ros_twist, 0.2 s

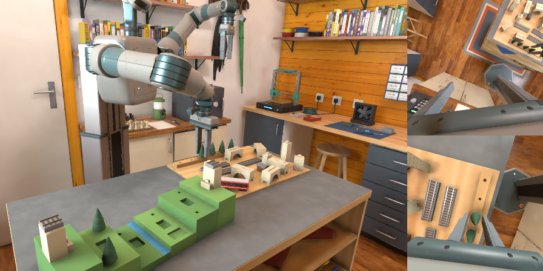R 447 -78 46, 0 0 -100, -89 45 0, 41. L 388 401 435, 0 0 -100, 0 -100 0, 128. Base. Camera 835 -1153 470, -32 90 -29, 94 35 4

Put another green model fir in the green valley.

right_twist: {linear: {x: -0.005, y: 0.001, z: -0.025}, angular: {x: -0.01, y: 0.01, z: 0.04}}
right_gripper: {position: 0.041}
left_twist: {linear: {x: 0.000, y: 0.000, z: 0.000}, angular: {x: 0.00, y: 0.00, z: 0.00}}
left_gripper: {position: 0.128}
cmd_vel: {linear: {x: 0.000, y: 0.000}, angular: {z: 0.00}}
